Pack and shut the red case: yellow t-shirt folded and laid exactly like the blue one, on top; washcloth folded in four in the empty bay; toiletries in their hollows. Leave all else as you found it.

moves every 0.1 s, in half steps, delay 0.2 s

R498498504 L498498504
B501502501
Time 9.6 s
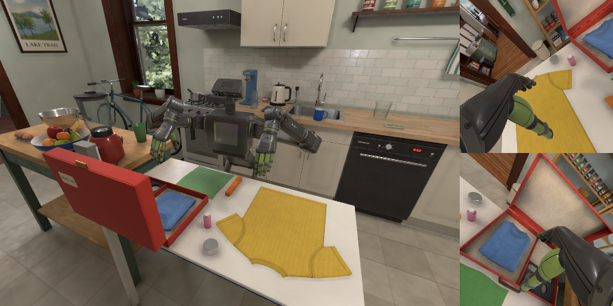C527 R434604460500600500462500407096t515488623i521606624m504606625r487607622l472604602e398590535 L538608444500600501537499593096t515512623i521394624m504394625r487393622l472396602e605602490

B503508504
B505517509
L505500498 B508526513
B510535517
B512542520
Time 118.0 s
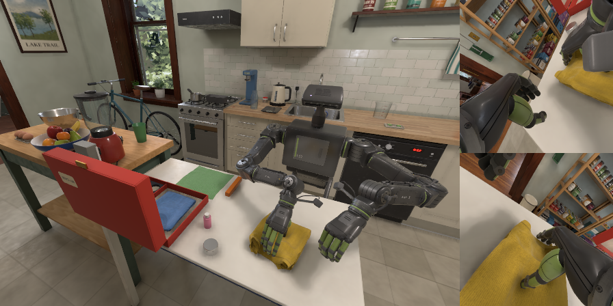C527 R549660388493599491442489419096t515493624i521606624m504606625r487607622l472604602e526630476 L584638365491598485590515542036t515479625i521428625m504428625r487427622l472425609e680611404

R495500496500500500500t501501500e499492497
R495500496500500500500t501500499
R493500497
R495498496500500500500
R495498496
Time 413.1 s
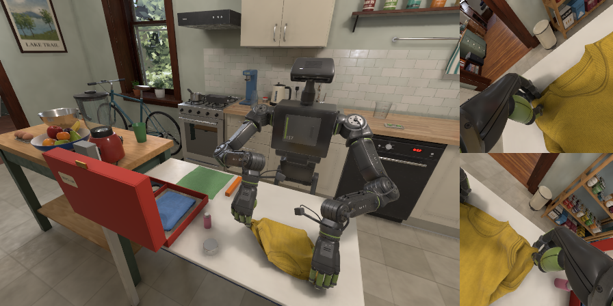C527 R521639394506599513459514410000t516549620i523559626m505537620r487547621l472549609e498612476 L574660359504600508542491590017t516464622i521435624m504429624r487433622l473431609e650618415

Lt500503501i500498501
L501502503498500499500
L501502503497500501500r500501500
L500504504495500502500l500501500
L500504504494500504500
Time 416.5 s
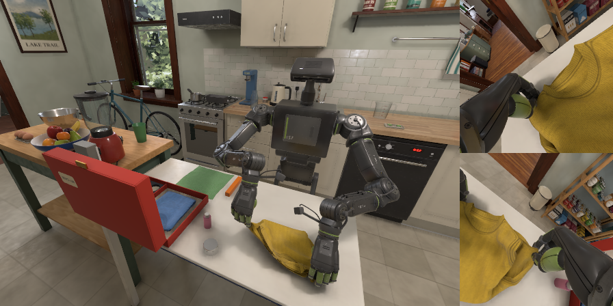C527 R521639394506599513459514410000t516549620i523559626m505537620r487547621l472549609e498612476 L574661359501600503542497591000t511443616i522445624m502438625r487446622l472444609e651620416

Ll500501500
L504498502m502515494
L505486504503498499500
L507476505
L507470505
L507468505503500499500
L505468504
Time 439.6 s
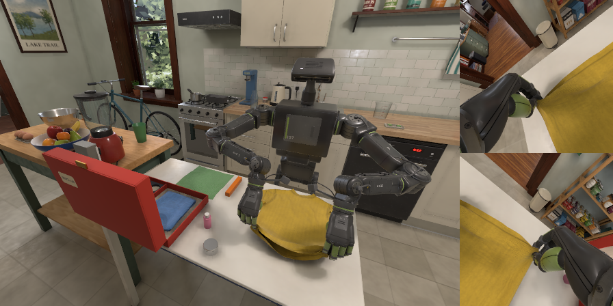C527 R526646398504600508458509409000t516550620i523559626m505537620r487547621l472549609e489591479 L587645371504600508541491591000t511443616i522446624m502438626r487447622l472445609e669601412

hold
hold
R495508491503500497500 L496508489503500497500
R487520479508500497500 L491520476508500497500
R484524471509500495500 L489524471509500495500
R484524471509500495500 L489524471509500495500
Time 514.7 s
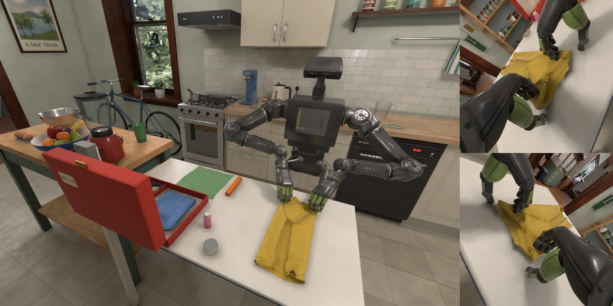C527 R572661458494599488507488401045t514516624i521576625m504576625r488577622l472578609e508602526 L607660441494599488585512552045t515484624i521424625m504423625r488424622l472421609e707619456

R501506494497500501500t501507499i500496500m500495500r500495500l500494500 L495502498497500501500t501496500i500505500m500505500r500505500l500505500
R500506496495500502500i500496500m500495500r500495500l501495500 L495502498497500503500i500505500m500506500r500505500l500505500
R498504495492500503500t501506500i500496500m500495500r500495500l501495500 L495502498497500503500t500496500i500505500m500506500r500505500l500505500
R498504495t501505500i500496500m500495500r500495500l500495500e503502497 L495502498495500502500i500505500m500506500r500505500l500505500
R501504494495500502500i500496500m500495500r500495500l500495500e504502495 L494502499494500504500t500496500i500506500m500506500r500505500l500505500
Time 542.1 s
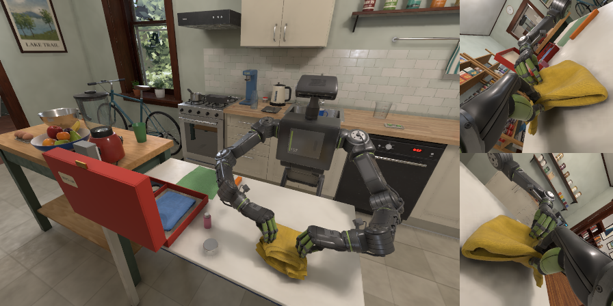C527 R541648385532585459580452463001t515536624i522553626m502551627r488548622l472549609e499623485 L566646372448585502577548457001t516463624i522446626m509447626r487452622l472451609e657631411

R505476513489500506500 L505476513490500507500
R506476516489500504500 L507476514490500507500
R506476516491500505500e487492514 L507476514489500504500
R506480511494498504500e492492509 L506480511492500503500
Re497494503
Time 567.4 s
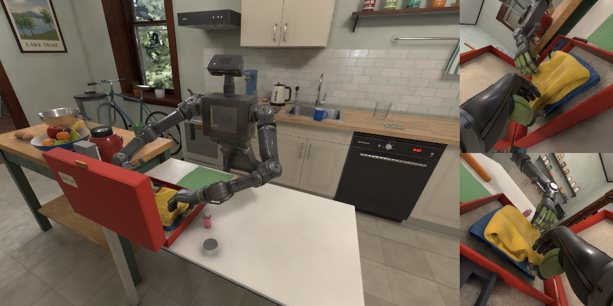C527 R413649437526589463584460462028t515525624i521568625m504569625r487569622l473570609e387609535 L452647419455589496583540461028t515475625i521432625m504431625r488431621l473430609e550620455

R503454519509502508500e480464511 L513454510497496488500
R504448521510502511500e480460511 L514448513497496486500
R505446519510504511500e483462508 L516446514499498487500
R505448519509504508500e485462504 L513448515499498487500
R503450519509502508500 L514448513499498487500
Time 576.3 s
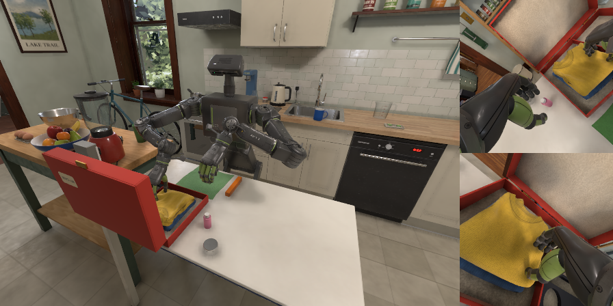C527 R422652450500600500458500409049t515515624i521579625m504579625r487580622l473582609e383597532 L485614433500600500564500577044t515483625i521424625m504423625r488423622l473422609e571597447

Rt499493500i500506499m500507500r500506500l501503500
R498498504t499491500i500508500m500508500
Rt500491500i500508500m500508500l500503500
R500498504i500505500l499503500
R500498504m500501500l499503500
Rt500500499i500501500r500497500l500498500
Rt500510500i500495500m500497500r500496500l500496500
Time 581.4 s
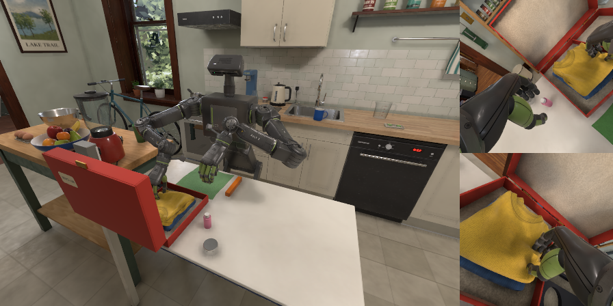C527 R421653450500600500458500409032t516523624i521570626m504572625r487565622l472568610e383597533 L485614433500600500564500577044t515483625i521424625m504423625r488423622l473422609e571597447

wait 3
Rt499498500i500501500m500501500r500502500l500502500
R502502505t499490501i500510501m500509501r500512501l500512501
R503502508t499481500i500519500m500518500r500524501l500521500
Rt500479500i500521500m500519500l500520498
R502502505t500482499i500519498m500516499r500515499l501512497
R502502505t501487499i501514498m500511499r500507499l501506498
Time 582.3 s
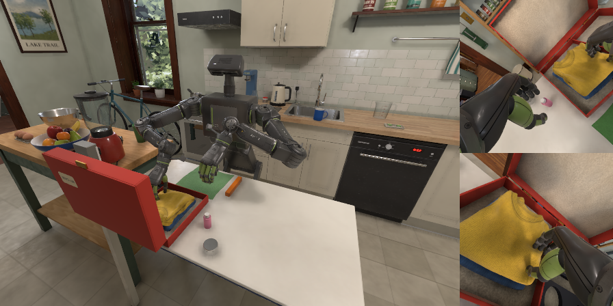C527 R422653451500600500458500409048t515516625i521577626m504580626r487578623l472580611e383597533 L485614433500600500564500577044t515483625i521424625m504423625r488423622l473422609e571597447

Rt501492499i501510498r500504499
Rt501495499i501507499m500504500
Rt500498500
Rt500505501i500496501m500499501r500495500l500497501
Rt500513502i500491502m500496501
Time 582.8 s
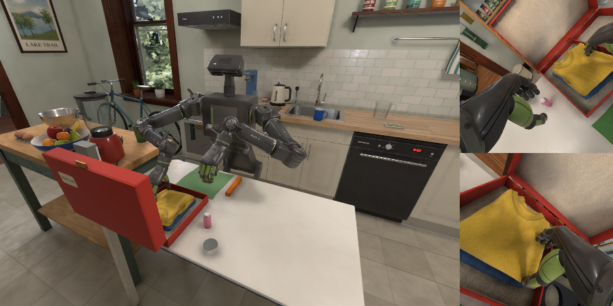C527 R422654452500600500458500409085t515496624i521596624m504597624r487593622l473593608e383598533 L485614433500600500564500577044t515483625i521424625m504423625r488423622l473422609e571597447

Rt500520501i500488501m500494500l500497501
R501496503t500521500i500487501m500494500
R501484503t500512499m500495500r500498500l499500500
R501472503i500492499m500493500r500493500l499496500
R502466501i500493499m500492500r500490500l499493499e495478496
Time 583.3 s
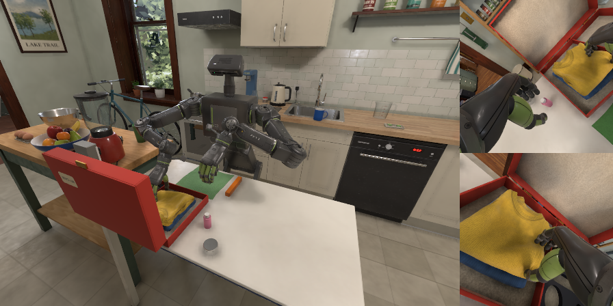C527 R422653451500600500458499409061t515514625i521588626m504591625r487588622l473588610e383597533 L485614433500600500564500577044t515483625i521424625m504423625r488423622l473422609e571597447

R501466503i500495499m500493500r500490500l500493499 Le503494499
R499466502t500491500i500505500m500499500r500503500l500500499
R501472503t500482500i500515500m500510500r500515500l500512498
R502484501 L501500503
hold
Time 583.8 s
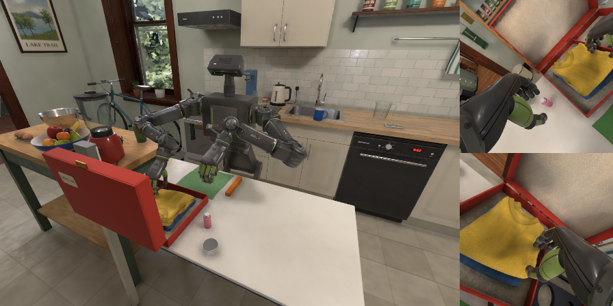C527 R422646452500600500458500409048t515517624i521578625m504582625r487579622l473580610e382593533 L485614433500600500564500577044t515483625i521424625m504423625r488423622l473422609e571596447

hold
R509472508500492500500t500509500i500491500m500492500r500493500l500492501
R516446514500486500500t500513500i500487500m500488500r500488500
R518434514499484502500t500513500i500487500m500488500r500488500l500493501
R520436515500482500500t500504500i500497500m500499500r500493500l500497500
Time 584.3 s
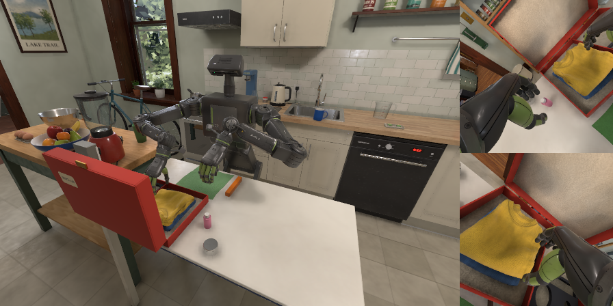C527 R423642452500600500460500408072t515503624i521590625m504591625r487592622l473589608e381591533 L485615433500600500564500577044t515483625i521424625m504423625r488423622l473422609e571596447

R521436516500482500500t501518497i500491499m500496499r500494500l500496500
R520438515500482500500t500503500i500497500m500496500
R520438515500482500500e494464504
R518440514500484500500t499494501
R511462509500490500500
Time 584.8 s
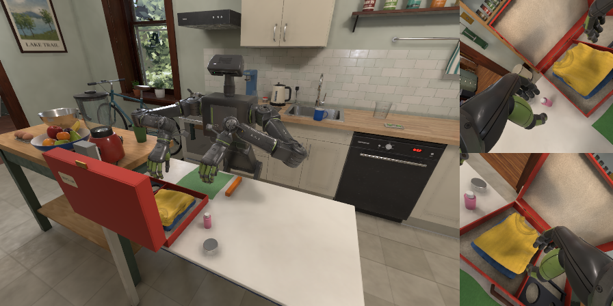C527 R428625455500600500476500403038t516523623i521575625m504579625r487578622l473580609e380584534 L485614433500600500564500577044t515483625i521424625m504423625r488423622l473422609e571596447

R505486504
hold
hold
R492530492511510496500
R486560483520520494500
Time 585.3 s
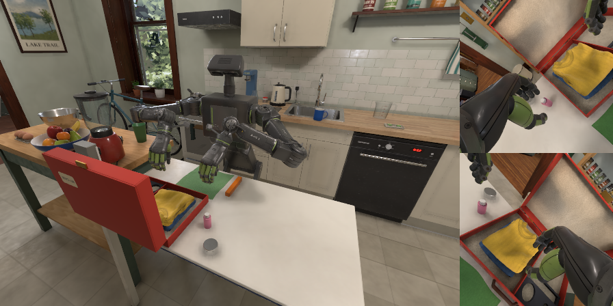C527 R430617457500600500483500401044t515517624i521576625m504577625r487577622l473579609e379579535 L485614433500600500564500577044t515483625i521424625m504423625r488423622l473422609e571596447

R481574479523524493500
R481572479523522493500
R483572479523522493500
R484566482520522494500
R491550492512514497500
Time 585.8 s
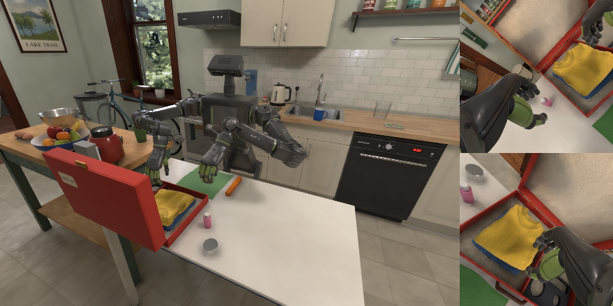C527 R426634453508598518467519408044t515517624i521576625m504577625r487577622l473579609e382585529 L485615433500600500564500577044t515483625i521424625m504423625r488423622l473422609e571596447

R497532501
R502522505
R503520508
R501520507500500500500e498502504
R502520505
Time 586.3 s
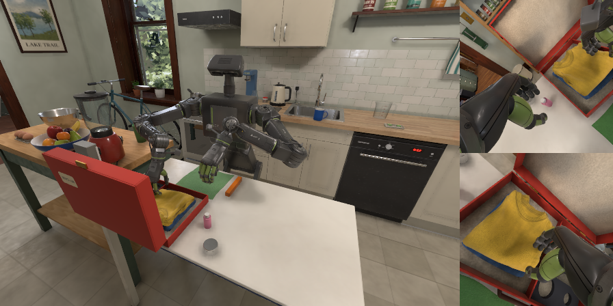C527 R425645452511596525460527413044t515517624i521576625m504577625r487577622l473579609e385590525 L485614433500600500564500577044t515483625i521424625m504423625r488423622l473422609e571596447

R505512509
R507504514
R505500518
R505500518
R506500516
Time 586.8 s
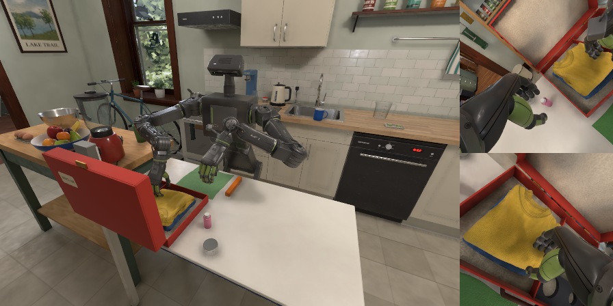C527 R426649454511596525460527413044t515517624i521576625m504577625r487577622l473579609e385591526 L485615433500600500564500577044t515483625i521424625m504423625r488423622l473422609e571596447

R508500517
R508500517
R506500516
R506500516
R506498516
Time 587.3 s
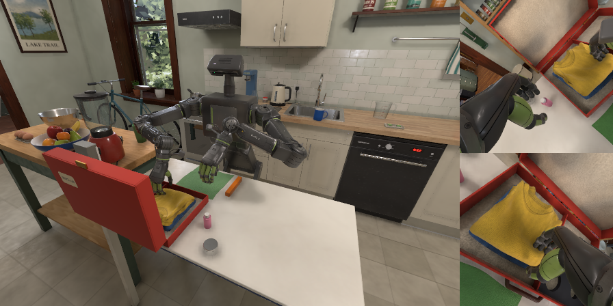C527 R427649458511596525460527413044t515517624i521576625m504577625r487577622l473579609e384592528 L485614433500600500564500577044t515483625i521424625m504423625r488423622l473422609e571596447

R506498516
R506498516
R508498517
R508498517
R506498516
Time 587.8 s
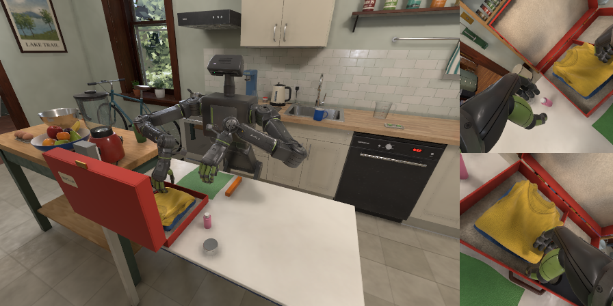C527 R429649462511596525460527413044t515517624i521576625m504577625r487577622l473579609e383592530 L485614433500600500564500577044t515483625i521424625m504423625r488423622l473422609e571596447

R506498516
R506498516
R506498516
R507496514
R506492511
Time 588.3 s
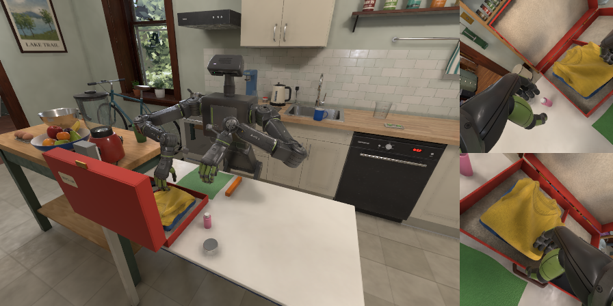C527 R430649466511596525460527413044t515517624i521576625m504577625r487577622l473579609e382593532 L485614433500600500564500577044t515483625i521424625m504423625r488423622l473422609e571596447

R504490511
R504488511
R505488509
R505490509
hold
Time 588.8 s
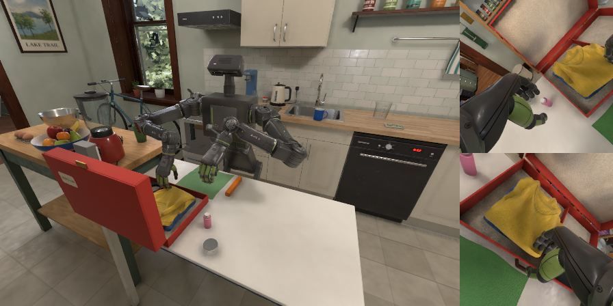C527 R432647468511596525460527413044t515517624i521576625m504577625r487577622l473579609e382592533 L485614433500600500564500577044t515483625i521424625m504423625r488423622l473422609e571596447

hold
hold
hold
R499478502
R500460500
R500454500
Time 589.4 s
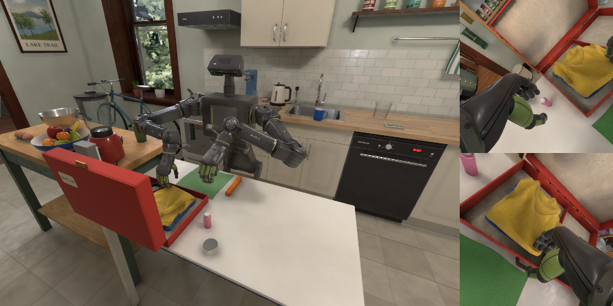C527 R432646469512596525460527413044t515517624i521576625m504577625r487577622l473579609e381592533 L485614433500600500564500577044t515483625i521424625m504423625r488423622l473422609e571596447

R501454498499498502500e499474493
R499446487489490504500e497470497
R497440477482482505500
R495436472477478507500
R498434471475476507500
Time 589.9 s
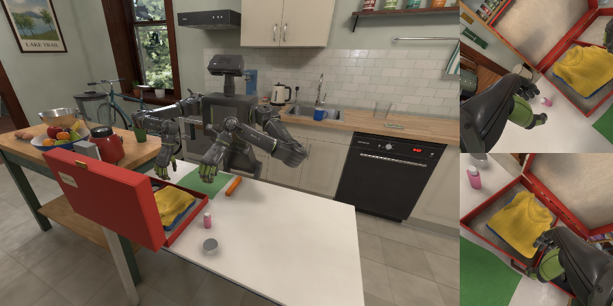C527 R432633466509598520464522410044t515517624i521576625m504577625r487577622l473579609e381586532 L485614433500600500564500577044t515483625i521424625m504423625r488423622l473422609e571596447

R498436471475476507500
R497442472477480507500
R498462484487488505500
hold
hold
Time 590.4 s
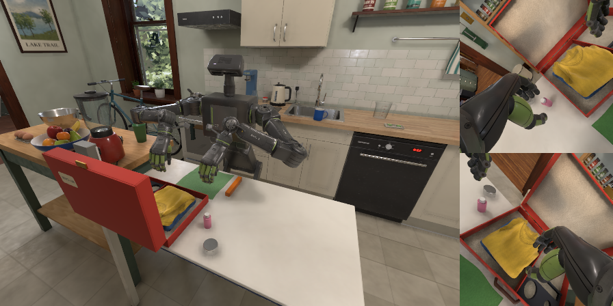C527 R430617457500600500482500402044t515517624i521576625m504577625r487577622l473579609e379581534 L485614433500600500564500577044t515483625i521424625m504423625r488423622l473422609e571596447

R501500503498500499500
hold
R499498502500500500500
hold
R500502500500502500500
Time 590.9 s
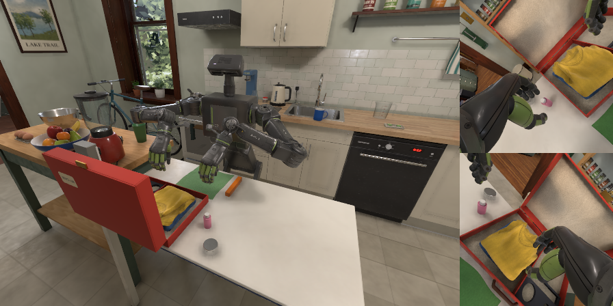C527 R430617457500600499483499401044t515517624i521576625m504577625r487577622l473579609e379580535 L485614433500600500564500577044t515483625i521424625m504423625r488423622l473422609e571596447

R496522494500510500500
R491542485503520499500
R486552481503524499500e510520482
R486554481503524499500e509520484
R488554482502524501500e513524480
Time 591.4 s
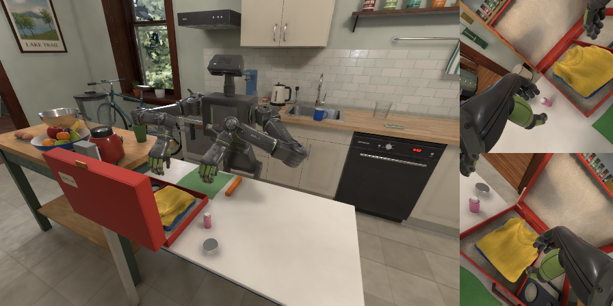C527 R429623455501600501473501404044t515517624i521576625m504577625r487577622l473579609e380583533 L485614433500600500564500577044t515483625i521424625m504423625r488423622l473422609e571596447

R486554483502524501500e516528479
R486554481503524499500e515526480
R488552484501524498500
R493540490500514500500
R499526497
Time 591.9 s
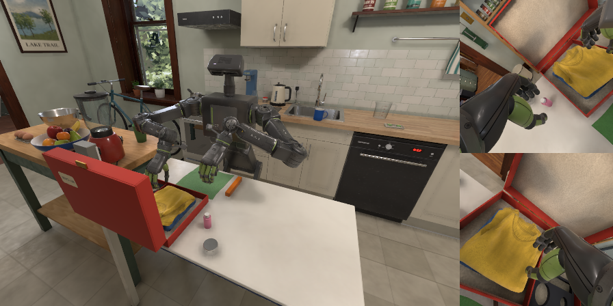C527 R425637450501600503454503411044t515517624i521576625m504577625r487577622l473579609e383589528 L485614433500600500564500577044t515483625i521424625m504423625r488423622l473422609e571596447

R501520503
R501520503
R499520502
R501520503
R501514503
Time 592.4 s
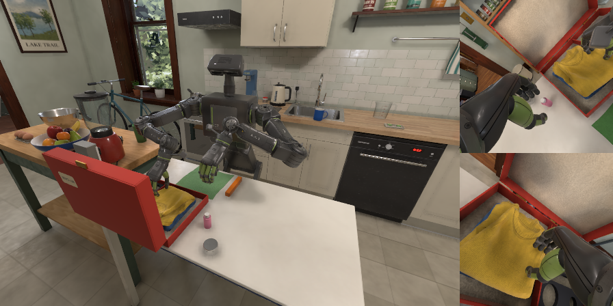C527 R424646449501600503449503414044t515517624i521576625m504577625r487577622l473579609e385593527 L485614433500600500564500577044t515483625i521424625m504423625r488423622l473422609e571596447

R500508500
R500506500
R501506503
R501506503
R499506502
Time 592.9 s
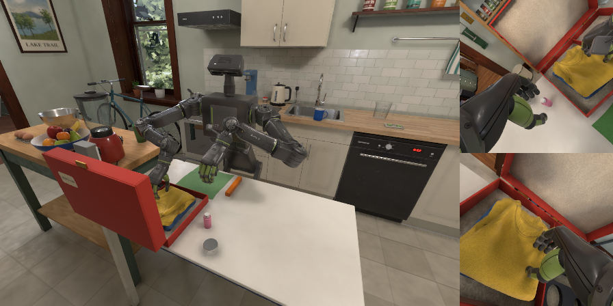C527 R424650449501600503449503414044t515517624i521576625m504577625r487577622l473579609e386595527 L485614433500600500564500577044t515483625i521424625m504423625r488423622l473422609e571596447

R498502499500498500500
R498500495500494500500
R496498494500490500500
R494498493498490499500
R494496493498492499500
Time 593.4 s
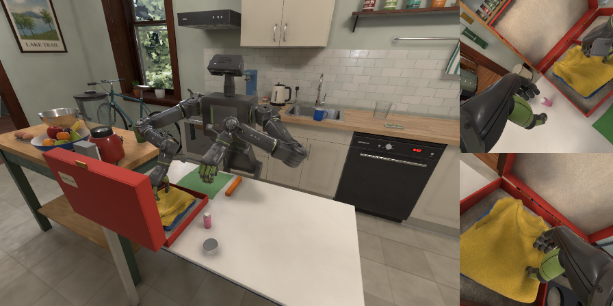C527 R424652448501600503452503412044t515517624i521576625m504577625r487577622l473579609e386596527 L485614433500600500564500577044t515483625i521424625m504423625r488423622l473422609e571596447

R496498494500492500500
R496498494500490500500
R496498494500490500500
R497496492498490499500
R497496492498490499500
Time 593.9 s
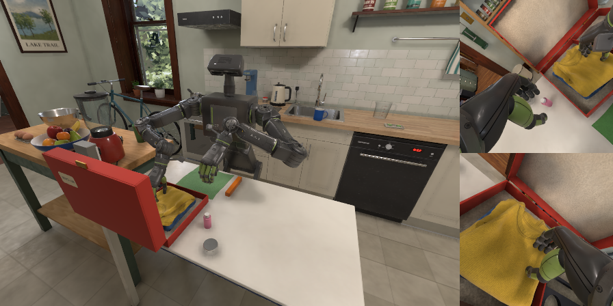C527 R422652446501600503460503408044t515517624i521576625m504577625r487577622l473579609e385595528 L485614433500600500564500577044t515483625i521424625m504423625r488423622l473422609e571596447

R496498494500492500500
R496498494500492500500e499492497
R499498493500490500500e499492497
R497498492500490500500e498494499
R499498493498492499500
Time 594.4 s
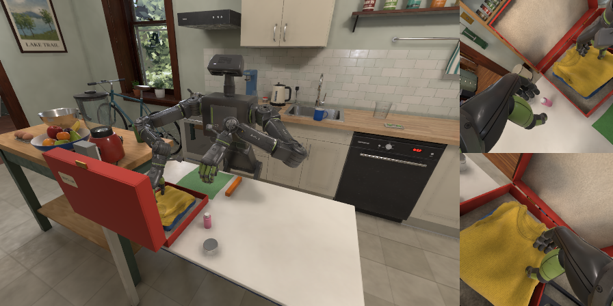C527 R421651443501600503468503405044t515517624i521576625m504577625r487577622l473579609e384594529 L485615433500600500564500577044t515483625i521424625m504423625r488423622l473422609e571596447

R496498494498492499500
R496498494500490500500
R498498495500492500500
R500498496
R500498500500498500500
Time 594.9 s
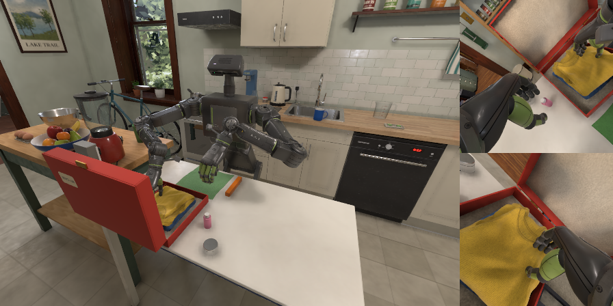C527 R420651441502600503476503403044t515517624i521576625m504577625r487577622l473579609e384593528 L485614433500600500564500577044t515483625i521424625m504423625r488423622l473422609e571596447

hold
hold
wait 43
R503498499
R503500497500498500500
R502500496
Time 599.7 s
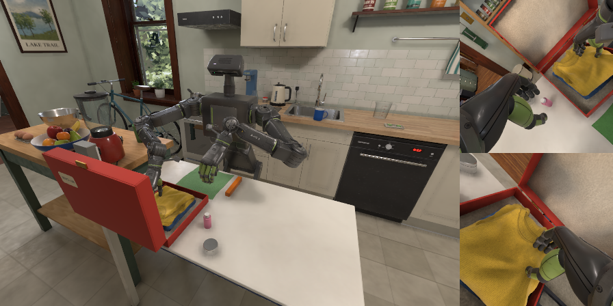C527 R420652440502600503478503403044t515517624i521576625m504577625r487577622l473579609e384593528 L485614433500600500564500577044t515483625i521424625m504423625r488423622l473422609e571596447

R502500496500496500500
R503498497
R504498495497498501500
R503498493497498501500
R503498493500496500500t500501500
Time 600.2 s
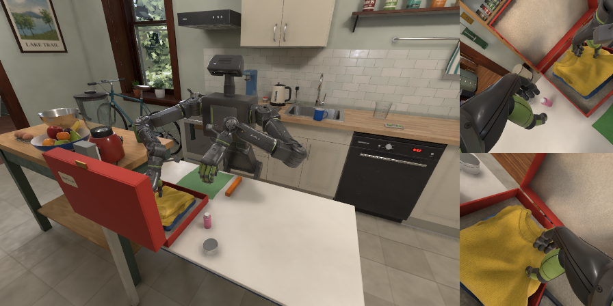C527 R421652439502600503480504402044t515517624i521576625m504577625r487577622l473579609e385593527 L485614433500600500564500577044t515483625i521424625m504423625r488423622l473422609e571596447

R502498495
R502498495500496500500
R502498495
R505496493500498500500
R505496493500496500500
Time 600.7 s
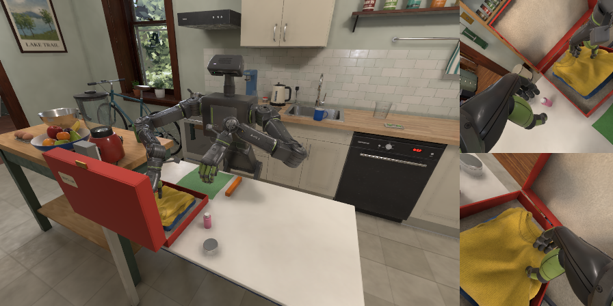C527 R421652437501600503483503401044t515517624i521576625m504577625r487577622l473579609e386594526 L485614433500600500564500577044t515483625i521424625m504423625r488423622l473422609e571596447

R505498493
R502498495498498499500
R502498495498498499500
R501498498500498500500
hold
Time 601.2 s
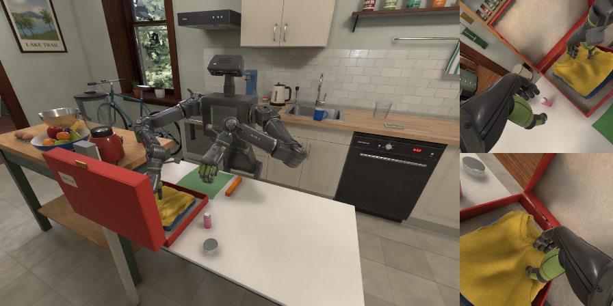C527 R422652435502600503486503401044t515517624i521576625m504577625r487577622l473579609e387594524 L485614433500600500564500577044t515483625i521424625m504423625r488423622l473422609e571596447

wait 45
R500498504
R499498508500502500500
R498498510
R498498510500502500500
R498498510
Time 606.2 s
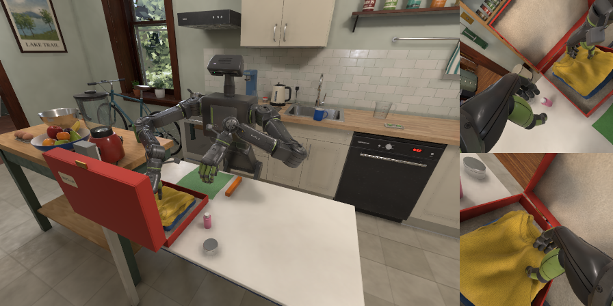C527 R422652435502600503486503401044t515518624i521576625m504577625r487577622l473579609e387594524 L485614433500600500564500577044t515483625i521424625m504423625r488423622l473422609e571596447

R498498510500502500500
R500498511500504500500
R500498511
R499492506
R500486504
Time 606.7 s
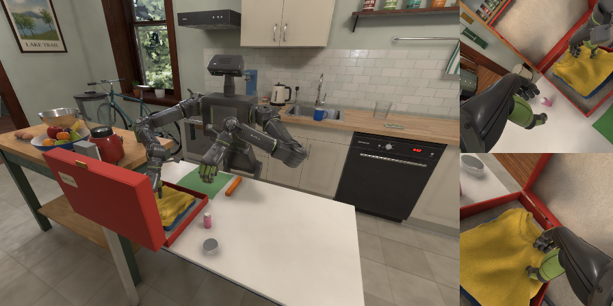C527 R422652437502600503484503401043t515518624i521576625m504577625r487577622l473579609e386594526 L485614433500600500564500577044t515483625i521424625m504423625r488423622l473422609e571596447

R501484503
R501482503
R504472502
R504462500
R504458500
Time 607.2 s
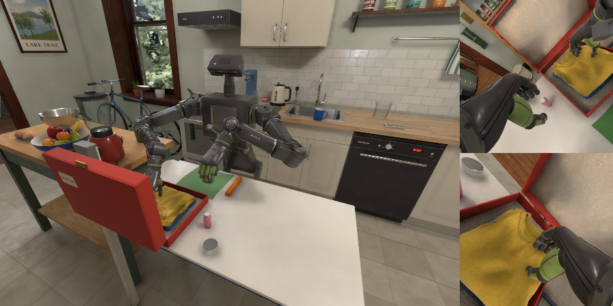C527 R422649438502600503483503401043t515518624i521576625m504577625r487577622l473579609e385593527 L485614433500600500564500577044t515483625i521424625m504423625r488423622l473422609e571596447

R504460502e498474495
R504474502e500484496
Re502496496
hold
hold
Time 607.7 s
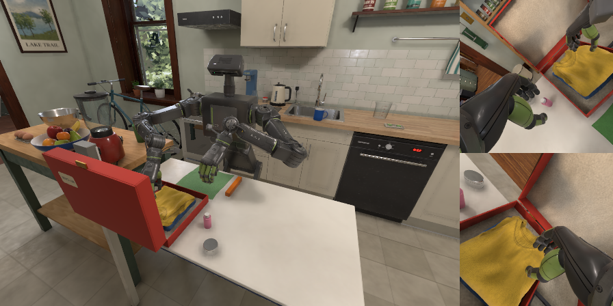C527 R422640438502600503483503402043t515518624i521576625m504577625r487577622l473579609e384588526 L485614433500600500564500577044t515483625i521424625m504423625r488423622l473422609e571596447

R511478514499500502500
R525458528497500501500
R529448534497500501500
R529450534497500501500
R529450534
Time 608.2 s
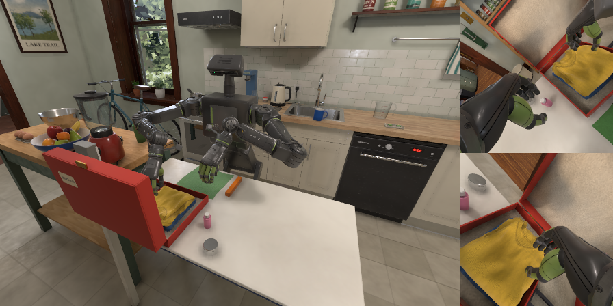C527 R425636440501600502483502401043t515518624i521576625m504577625r487577622l473579609e384586527 L485615433500600500564500577044t515483625i521424625m504423625r488423622l473422609e571596447

R529452534499500502500
R529452534
R528456532
R517472521500500500500
hold
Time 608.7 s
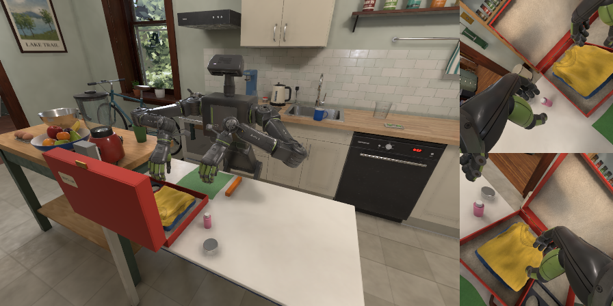C527 R432623449500600500483500402043t515518624i521576625m504577625r487577622l473579609e382581528 L485614433500600500564500577044t515483625i521424625m504423625r488423622l473422609e571596447

hold
R500498500
hold
hold
R501496503
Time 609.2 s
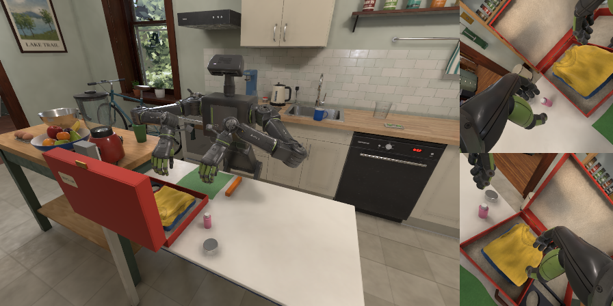C527 R435620451500600500483500402043t515518624i521576625m504577625r487577622l473579609e382580528 L485614433500600500564500577044t515483625i521424625m504423625r488423622l473422609e571596447

hold
hold
hold
B497500500
B489499499
B478498498
